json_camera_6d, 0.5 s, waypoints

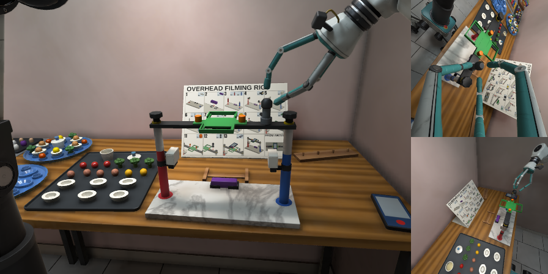R 167 -100 619, -56 58 59, 11 -65 75, 42, tips 0 -27 199, 24 14 199, -24 13 199. Base. Camera 1253, -5 -93 -35
{"arm": {"position": [0.167, -0.100, 0.619], "rotation": [-0.820, -0.486, -0.303, 0.108, -0.650, 0.752], "gripper": 0.042, "thumb": [0.000, -0.027, 0.199], "index": [0.024, 0.014, 0.199], "middle": [-0.024, 0.013, 0.199]}, "base": [0.000, 0.000, 0.000]}

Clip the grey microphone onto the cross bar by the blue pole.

{"arm": {"position": [0.164, -0.100, 0.622], "rotation": [-0.883, -0.385, -0.267, 0.036, -0.625, 0.780], "gripper": 0.030, "thumb": [0.000, -0.021, 0.199], "index": [0.018, 0.011, 0.199], "middle": [-0.018, 0.010, 0.199]}, "base": [0.000, -0.001, 0.000]}
